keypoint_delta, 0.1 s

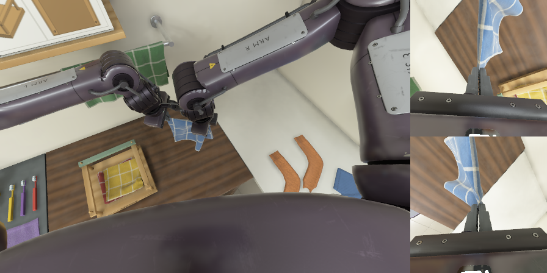R 1 507 342, 8 93 36, 20 -37 91, 3. L -143 507 371, 8 93 36, -20 37 -91, 2. Base. Head -8 60. Camera 1581, 0 87 49, 100 0 0

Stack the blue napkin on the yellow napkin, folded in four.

R500500500499502496501498504 L500500500500501496501498504 B500500502
